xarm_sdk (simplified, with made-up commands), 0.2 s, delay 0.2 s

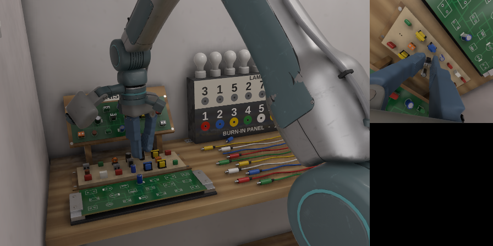R 608 -51 56, 0 0 -100, -17 99 0, 15. Base. Camera -98 347 398, 75 -58 -32, -62 -78 -3
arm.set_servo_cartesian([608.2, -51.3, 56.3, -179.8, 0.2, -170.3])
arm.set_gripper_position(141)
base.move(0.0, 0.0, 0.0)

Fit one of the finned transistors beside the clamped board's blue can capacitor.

arm.set_servo_cartesian([583.3, -27.0, 58.0, -179.7, -0.2, -121.7])
arm.set_gripper_position(82)
base.move(-0.2, 0.0, 0.0)
